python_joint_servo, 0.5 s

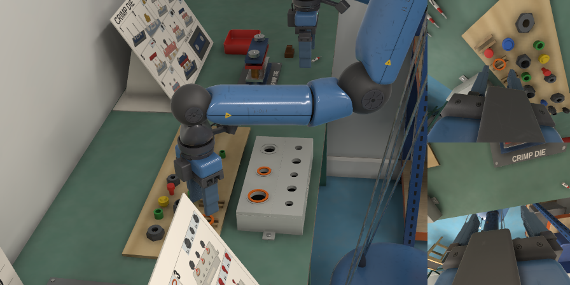R joints -14 -16 130 0 -114 14, 315 -159 130, 0 0 -100, 0 -100 0, 94. L joints 20 10 90 0 -100 25, 473 358 59, 0 -1 -100, 71 -70 0, 43. Torso joints 810. Base. Camera 181 1307 857, 22 -80 -55, -97 -21 -8
right.servo_j([-0.238, -0.277, 2.270, 0.000, -1.993, 0.238])
right.gripper.move(0.094)
left.servo_j([0.350, 0.174, 1.565, 0.005, -1.744, 0.445])
left.gripper.move(0.043)
torso.move(0.810)
base.move(0.000, 0.000, 0.000)

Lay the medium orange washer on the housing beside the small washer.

left.servo_j([0.350, 0.171, 1.555, 0.003, -1.725, 0.448])
